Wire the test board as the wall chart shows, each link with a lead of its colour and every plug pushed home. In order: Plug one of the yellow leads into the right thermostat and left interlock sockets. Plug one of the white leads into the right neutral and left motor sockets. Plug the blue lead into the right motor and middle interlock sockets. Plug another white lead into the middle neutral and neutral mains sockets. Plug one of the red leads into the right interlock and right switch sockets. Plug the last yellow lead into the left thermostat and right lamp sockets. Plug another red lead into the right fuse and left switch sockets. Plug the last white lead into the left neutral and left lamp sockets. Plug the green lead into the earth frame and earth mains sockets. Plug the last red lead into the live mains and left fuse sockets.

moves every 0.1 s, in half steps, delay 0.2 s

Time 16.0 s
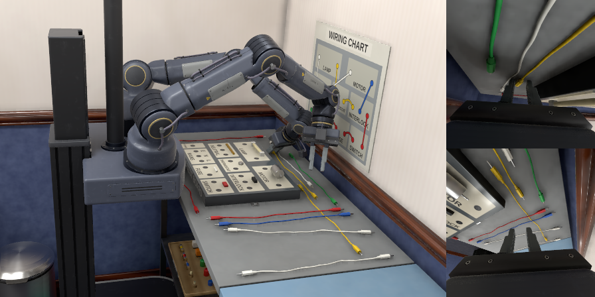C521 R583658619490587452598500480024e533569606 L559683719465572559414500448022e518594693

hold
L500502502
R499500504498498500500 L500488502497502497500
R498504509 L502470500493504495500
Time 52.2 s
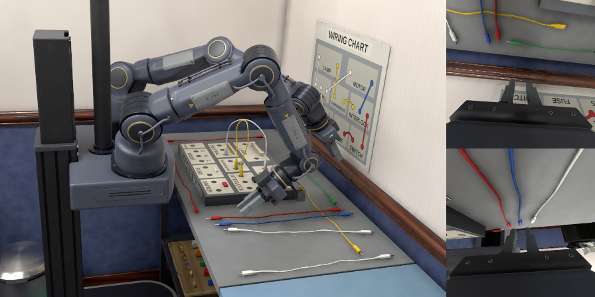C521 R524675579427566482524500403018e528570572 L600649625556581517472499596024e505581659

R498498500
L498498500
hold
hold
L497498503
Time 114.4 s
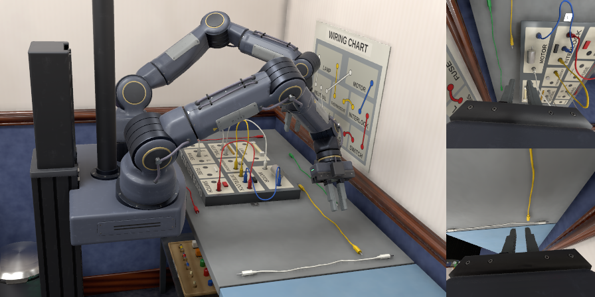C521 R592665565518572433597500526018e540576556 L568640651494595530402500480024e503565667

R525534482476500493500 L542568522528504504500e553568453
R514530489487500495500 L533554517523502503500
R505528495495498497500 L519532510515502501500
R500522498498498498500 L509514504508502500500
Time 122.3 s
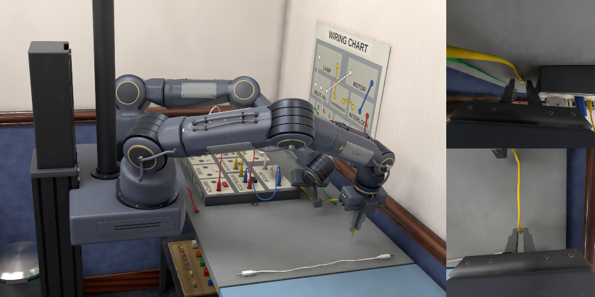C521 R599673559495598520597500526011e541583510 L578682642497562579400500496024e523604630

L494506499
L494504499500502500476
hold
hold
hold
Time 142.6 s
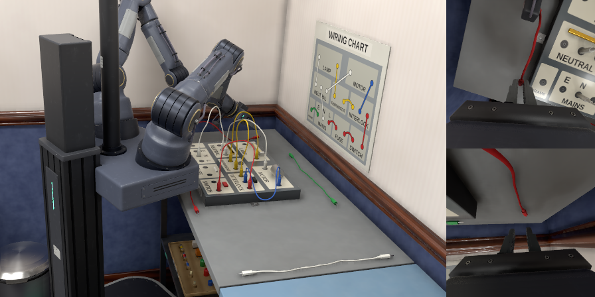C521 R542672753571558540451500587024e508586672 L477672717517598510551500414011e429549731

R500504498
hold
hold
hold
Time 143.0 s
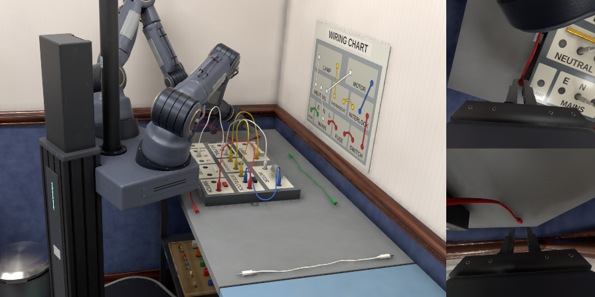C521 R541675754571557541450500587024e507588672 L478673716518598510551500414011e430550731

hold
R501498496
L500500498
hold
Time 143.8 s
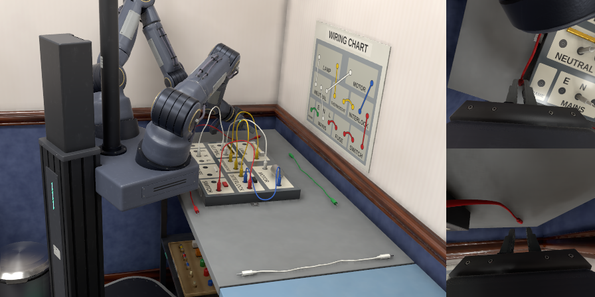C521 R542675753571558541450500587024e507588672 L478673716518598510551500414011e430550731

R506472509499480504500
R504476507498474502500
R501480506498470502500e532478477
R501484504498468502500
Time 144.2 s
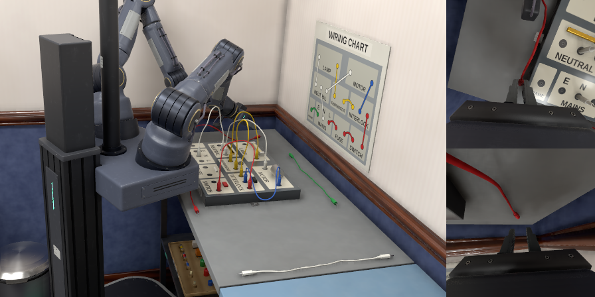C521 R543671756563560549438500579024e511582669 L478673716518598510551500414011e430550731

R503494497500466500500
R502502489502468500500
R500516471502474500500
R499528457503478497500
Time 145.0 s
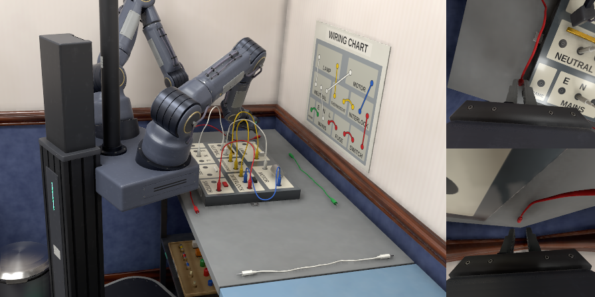C521 R543675748543557570415500552024e527581657 L478673716518598510551500414011e430550731

hold
hold
hold
hold
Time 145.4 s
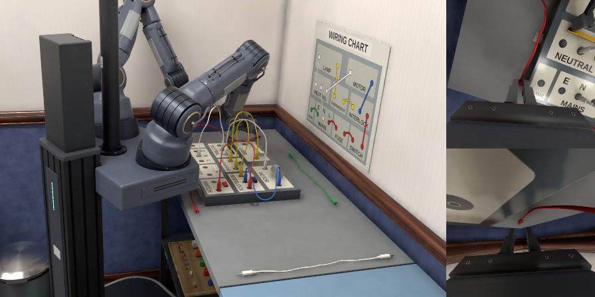C521 R543675747542557571414500551024e528581657 L478673716518598510551500414010e430550731

hold
R498498500
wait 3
R511504514498500500500
R521510532
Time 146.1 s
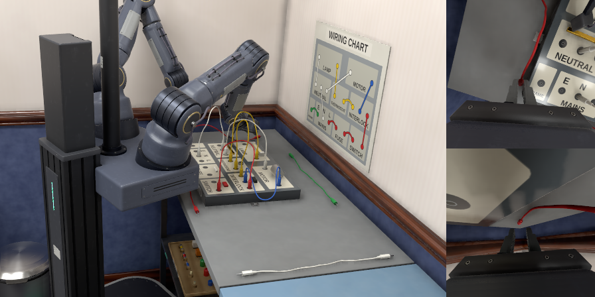C521 R542675747542557571414500551024e528581657 L478673716518598510551500414010e430550731

R523512540
R523514538
R516518525
R506520511
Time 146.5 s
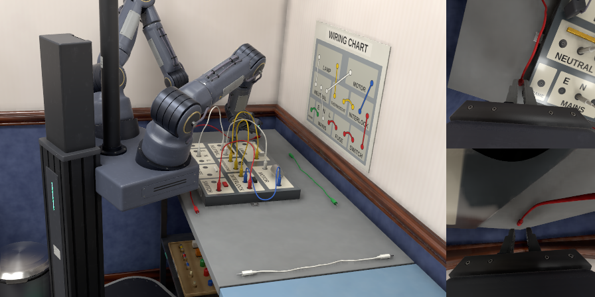C521 R548678756542558570414500551024e525587661 L478673716518598510551500414010e430550731

R502520502
R502514498
R500510498
R498506498
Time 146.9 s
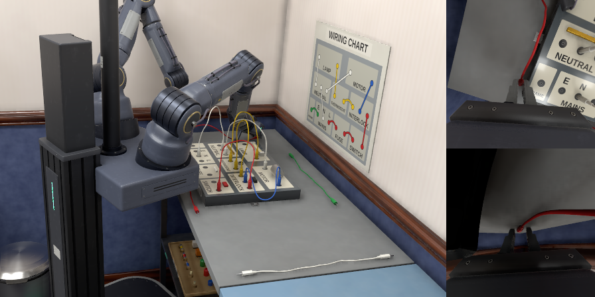C521 R549683757542558570414500551024e525591663 L478673716518598510551500414010e430550731

R498504498500500500476
hold
hold
hold
hold
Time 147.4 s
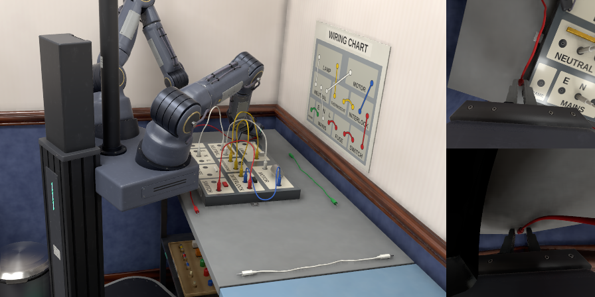C521 R549683757542557571414500551022e525592663 L478673716518598510551500414010e431550731

hold
R501502496 L498498500
R501486496 L493492506500502500500
R497464495498504500500 L484484512500506500500
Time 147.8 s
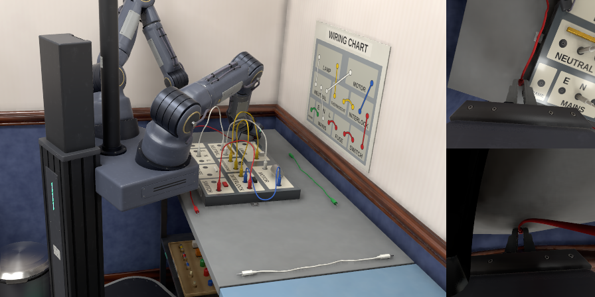C521 R548683758542557571414500551011e525592663 L477673716518598510551500414010e430550731

R482438492497512503500e468442505 L470470523500512500500
R470428484495522503500e452430506 L458458532500516500500
R463434480493528506500 L459458529500516500500
R458444478491532506500 L468462521500516500500
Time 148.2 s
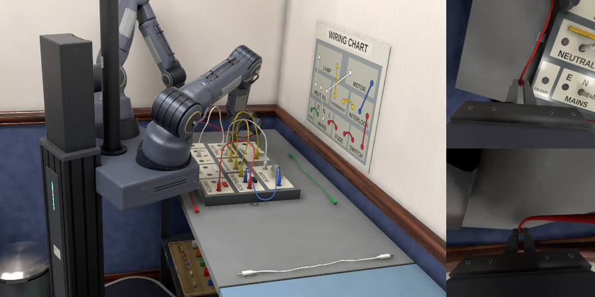C521 R546674756546559567418500557011e519581663 L473668720519598509545500411010e419545728

R460452476490534508500 L475468518502516500500
R458458476490536510500 L479470515502514500500
R458460476492536510500 L482472510500512500500
R458458476492534510500 L482472510500512500500
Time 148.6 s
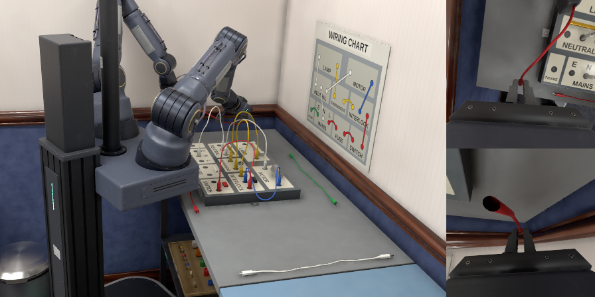C521 R537662752556566550433500575011e509571664 L466661725520598507534500406010e406540723

R460460478492532512500 L482474510502512500500
R463460480493534514500 L486474509502512500500
R463458480493534516500 L486476509500512498500
R463458480493532516500 L484476512500512498500
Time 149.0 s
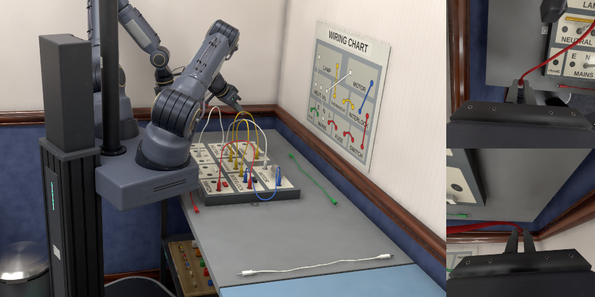C521 R528654748561573531455500589010e504568665 L462655728521598506526500403010e399538718

R465458481495532515500 L486476511502512498500
R467456481495532515500 L486476511502512498500
R467456481496530517500 L486476511500512498500
R466456483498530519500 L486476511500512498500
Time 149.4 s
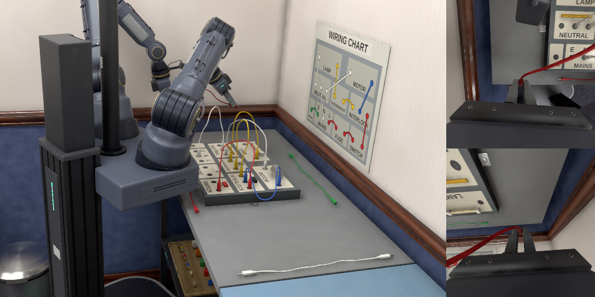C521 R520645744557581513478500598010e500566665 L459650731523597504517500402010e394535712

R464458483500532518500 L486476511502512498500
R466460483500532518500 L488478511502512498500
R464460483500530520500 L486478511502512498500
R462462484502530520500 L486476511501512496500
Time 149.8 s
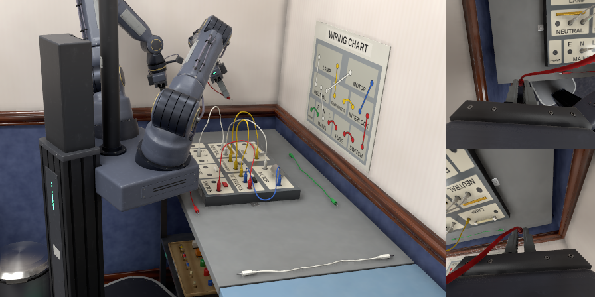C521 R512636741546589499502500600011e498566666 L456645734525597502508500400010e391533706

R459466482504530520500 L486476509499512496500
R460468484504530518500 L486478509499512496500
R466474487503524516500 L490482508501510496500
R475484489503518512500 L491488506502508498500
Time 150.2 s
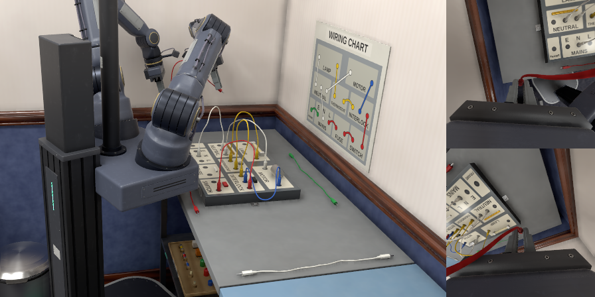C521 R504628737531595492524500597011e497564665 L453640737528596499499500400010e391531700

R488492492
hold
hold
hold
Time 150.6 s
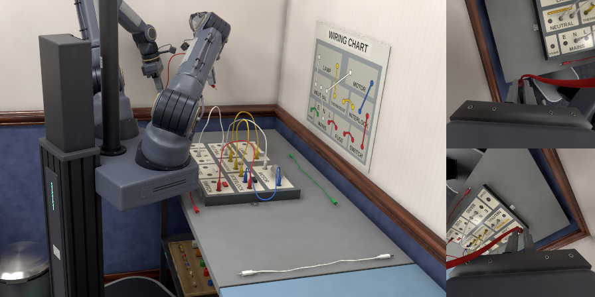C521 R499625736524597490535501594010e497563664 L452638738529596499495500400010e391531699

hold
hold
R501500496e508504500
hold
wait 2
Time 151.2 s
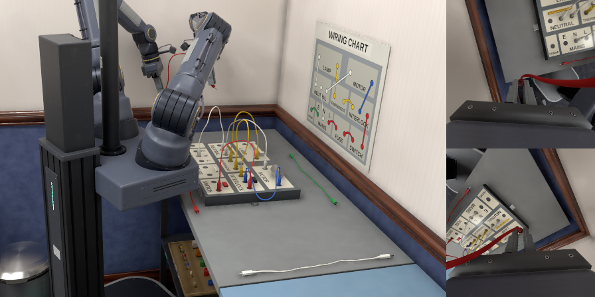C521 R500625736524597490535501594010e499563664 L452638738529596499495500400010e391530699

hold
B497495496
B493487490
B488478483
B482469476
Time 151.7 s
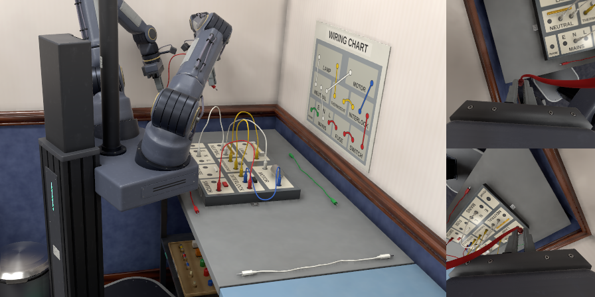C521 R501625733524597490536501593010e500563660 L454639736529596498493500400010e393530696

B477461469
R499498496502500500500 L499496496 B474455464
R499498496 B471451461
B468447457
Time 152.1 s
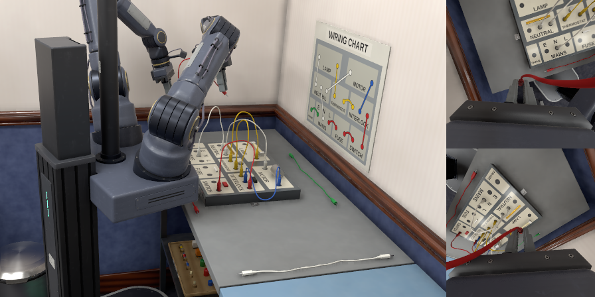C521 R514625707523597488544500590010e506563635 L466638714529596496484500401010e402530681

B466444454
B465442453
B465443454
L498498498500500498500 B467444456
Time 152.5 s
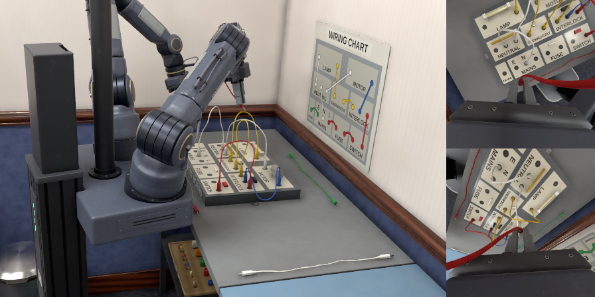C521 R528625667521597486556500583010e510563597 L482638681528596492471500404010e414530656

B469448459
R498500500 B472453462
B476459466
B480466472
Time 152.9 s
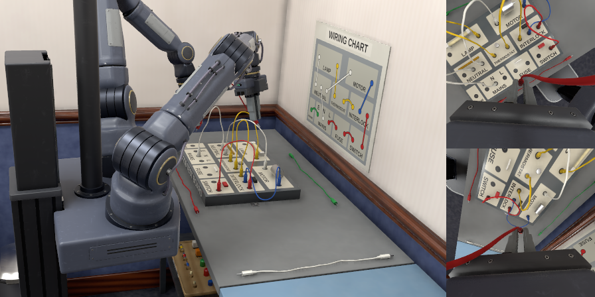C521 R536625628519597483566500575010e509563561 L492638647527595488459500409010e421530632

B485474479
L498500500 B490482486
B495491493
B499493498
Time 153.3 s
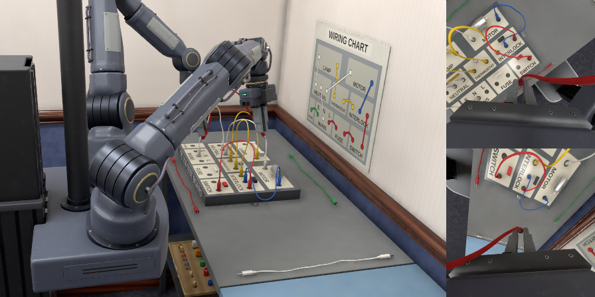C521 R538625607518597482571500570010e507563542 L495638629526596486453500412010e424530619

B501487501
B500481501
B500485500
hold
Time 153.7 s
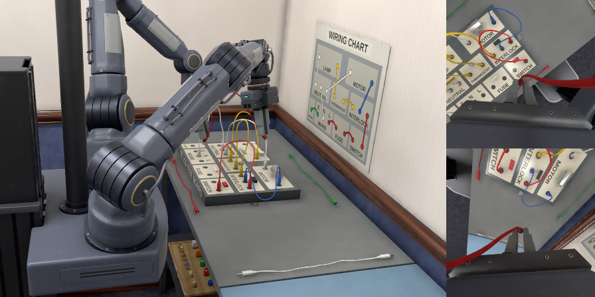C521 R539625602518597481571501570010e508563537 L497638624526595486453500412010e425530614

hold
hold
hold
hold
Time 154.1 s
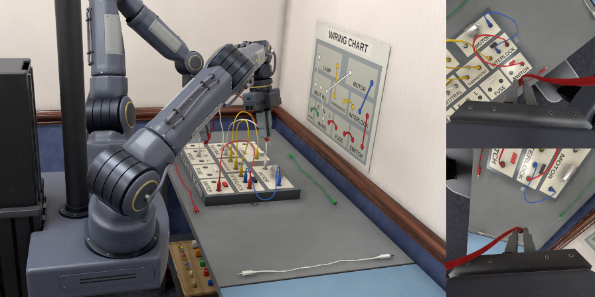C521 R539625601518597481571500570010e508563536 L497638623526595486453500412010e426530612

hold
hold
R498498498
R490498500502506502500 L498494502500502498500
R482498504505512505500 L499490506500506498500
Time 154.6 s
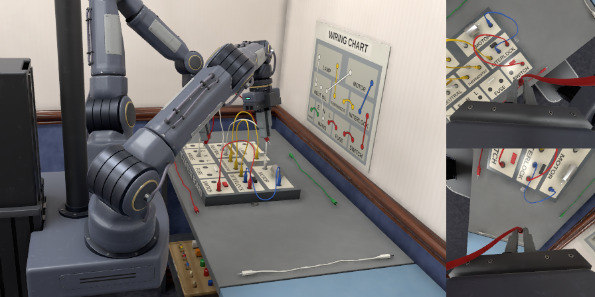C521 R539625600518597482571500570010e508563535 L497638623526595486453500412010e426530612

R473496508510520508500 L500486510499508496500
R463494510512526510500 L501482512497510495500
R459494511515528511500 L499480515497510495500
R456494514517530511500 L500478516496512493500
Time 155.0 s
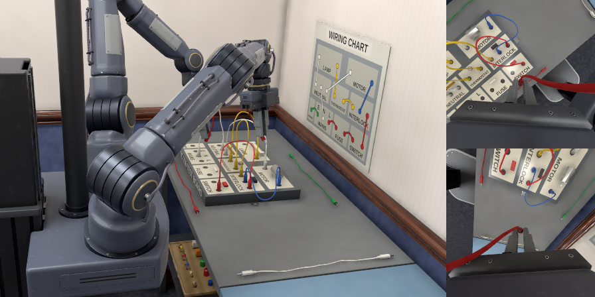C521 R535625602512598485579500561011e508562535 L497636625528595484449500414010e425530611

R456494516519532510500 L500480516494512493500
R458494515518532508500 L500480516494512493500
R463496516518532508500 L500480516494512493500
R463498518518532506500 L500480516494514493500
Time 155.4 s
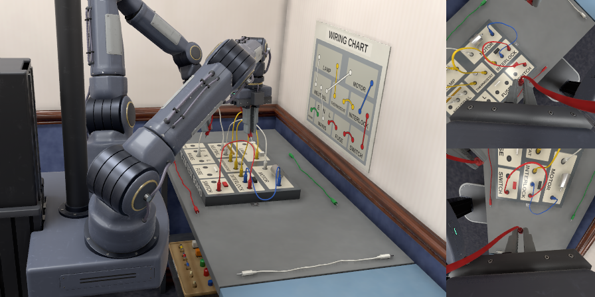C521 R526624606502600496591500541011e508559531 L498632629531593478441500419010e425530611

R461498519520530506500 L498480517494514493500
R459498519519530504500 L495480515494512493500
R455498520519532504500 L493478516494512493500
R451500521521532502500 L491478516494514493500
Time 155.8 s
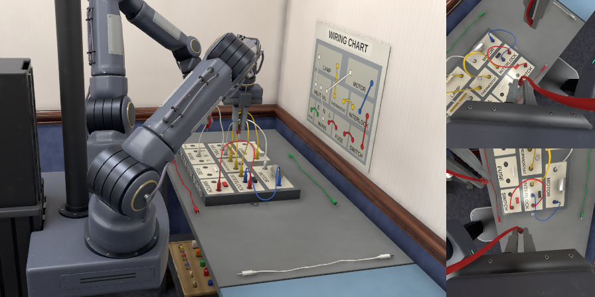C521 R518624610498599510598500519011e507554527 L498628633533590470433500425010e426531613

R444502523522530499500 L488480519494512491500
R442502523520530500500 L485482518492512493500
R442504525520530500500 L487484517492514493500
R449508528522530497500 L491490516492514493500
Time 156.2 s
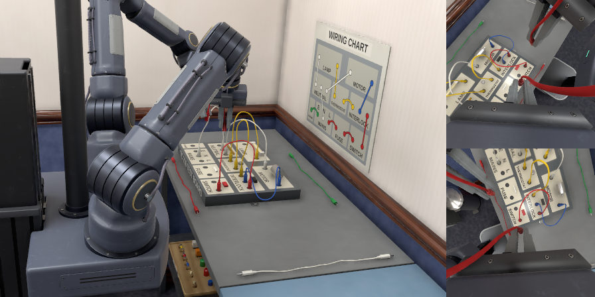C521 R507624616502597526600500495011e502548524 L496624637535586463427500432010e426532615

R461512527521530495500 L497500513492512493500
R479518525521530493500 L505514511490512494500
R502532526523530493500 L514536509490514492500
R520548526521528491500 L520560506490514492500
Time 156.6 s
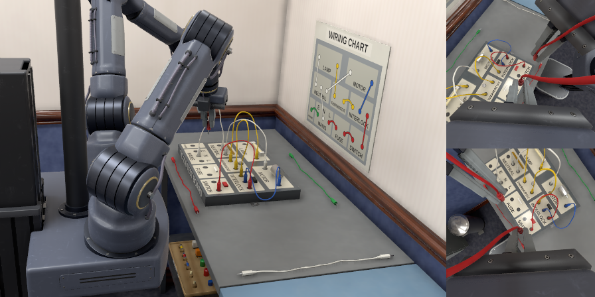C521 R497627622511591539596500472011e492544527 L495623641535582454420500440010e426535623

R527570521517522492500e467518544 L521582502493510495500
R525586513513516493500 L518598500495508497500
R520594506509512496500 L512602499497506497500
R513596503505508497500 L508604498
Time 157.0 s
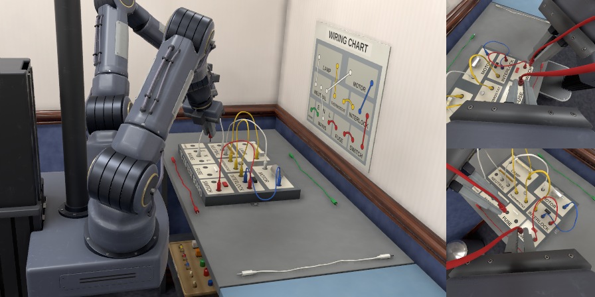C521 R501640628524584548589500455011e484547536 L499638643533577445415499448010e429547640

R506590501 L502596498
R504578499 L501582496500500500500
R502558498502500500500 L500558498
R497540497 L500538498
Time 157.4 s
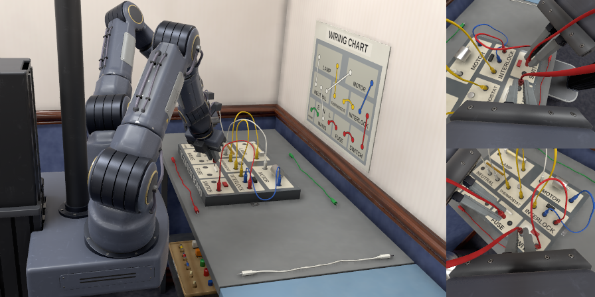C521 R504661629528582549587500451011e476556548 L501660643533575443414500450010e433561652

R497520497 L498520498
hold
hold
hold
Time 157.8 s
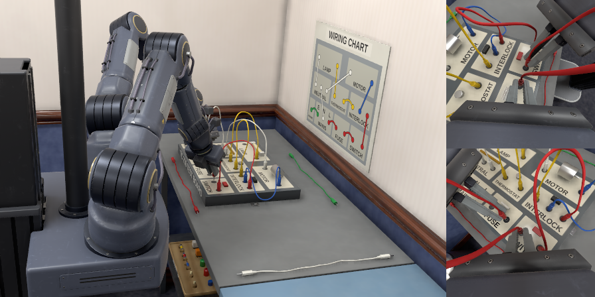C521 R504668629528582550587500451011e473560552 L501668643533575443414500450010e434565654

hold
R499502496 L500502498
R499506496 L500508498
R497508497 L500510498
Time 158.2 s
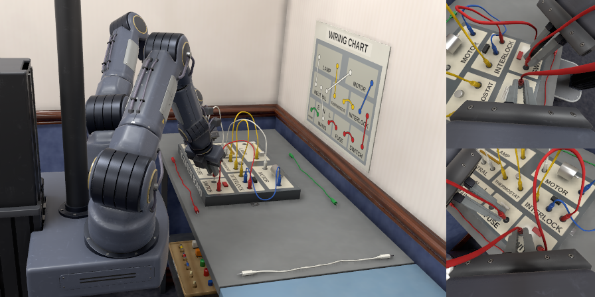C521 R504668629528582550587500451011e473560552 L501668643533575443414500450010e434565654

R498508498 L500508498
R498508498 L499508496
R500508498 L499508496
R499506496
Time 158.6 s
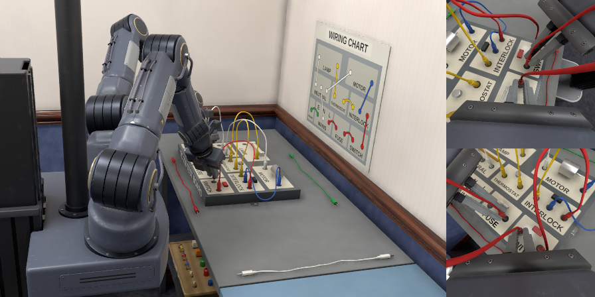C521 R504670629528582550587500451011e471561553 L501671643533575443414500450010e434567655

hold
hold
R499510496 L500506498
R499518496 L500514498
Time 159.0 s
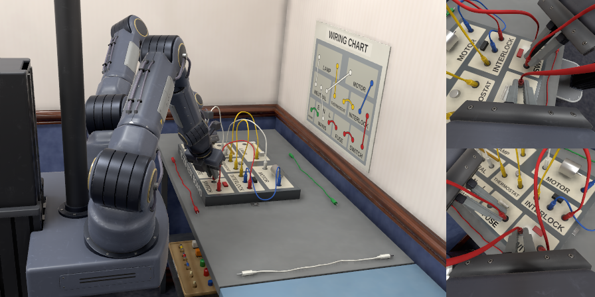C521 R504671629528582550587500451011e470561553 L501671643533575443414500450010e435567656

R499524496 L500520498
R499526496 L500524498
R499530496 L500524498
R500528498 L500524498
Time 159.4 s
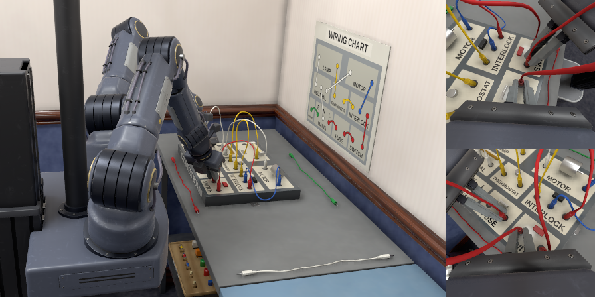C521 R504673629529581551587500450011e468563555 L501673643533575443414500450011e435570657

R499526496496500501500
hold
hold
R499512496498500500500 L500510498502500502500
